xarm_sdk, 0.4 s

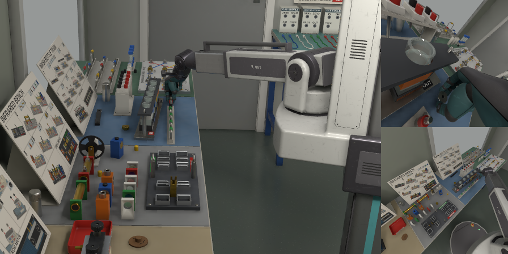R 635 -428 16, 0 0 -100, 60 -80 0, 20, tips 15 29 121, 24 64 123, 6 64 123, -8 29 71, -17 30 63. Base. Camera -21 1790 849, 23 -90 -38, -96 -26 3
arm.set_servo_cartesian([634.8, -428.3, 16.3, 180.0, -0.3, 36.9])
arm.set_gripper_position(182)
arm.move_thumb(15.3, 29.2, 121.4)
arm.move_index(23.6, 64.1, 123.0)
arm.move_middle(5.9, 64.2, 122.8)
arm.move_ring(-8.0, 29.4, 71.2)
arm.move_little(-17.0, 30.3, 62.9)
base.move(0.0, 0.0, 0.0)

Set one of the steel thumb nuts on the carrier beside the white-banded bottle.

arm.set_servo_cartesian([634.9, -427.7, 66.3, 180.0, -0.3, 36.9])
arm.set_gripper_position(46)
arm.move_thumb(16.0, 36.0, 119.6)
arm.move_index(23.3, 60.3, 122.0)
arm.move_middle(5.8, 60.6, 121.4)
arm.move_ring(-7.8, 28.3, 65.1)
arm.move_little(-16.7, 30.5, 58.6)
